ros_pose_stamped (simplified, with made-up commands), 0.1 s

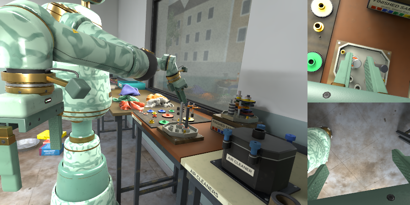R 141 -580 165, 0 0 -100, 0 -100 0, 110. L 520 -3 171, 46 19 -87, 37 -93 -1, 22. Base. Camera 322 -858 338, 5 98 -21, 100 -4 6
right_pose: {position: {x: 0.1408, y: -0.5799, z: 0.1654}, orientation: {x: 1.000, y: 0.000, z: 0.000, w: 0.000}}
right_gripper: {position: 0.1100}
left_pose: {position: {x: 0.5198, y: -0.0035, z: 0.1709}, orientation: {x: -0.949, y: -0.183, z: -0.251, w: 0.051}}
left_gripper: {position: 0.0221}
base: {forward: 0.0000, left: 0.0000, turn_left: 0.000}

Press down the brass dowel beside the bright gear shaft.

right_pose: {position: {x: 0.1409, y: -0.5799, z: 0.1653}, orientation: {x: 1.000, y: 0.000, z: 0.000, w: 0.000}}
left_pose: {position: {x: 0.5209, y: 0.0005, z: 0.1864}, orientation: {x: -0.952, y: -0.166, z: -0.252, w: 0.047}}
base: {forward: 0.0001, left: 0.0000, turn_left: 0.000}
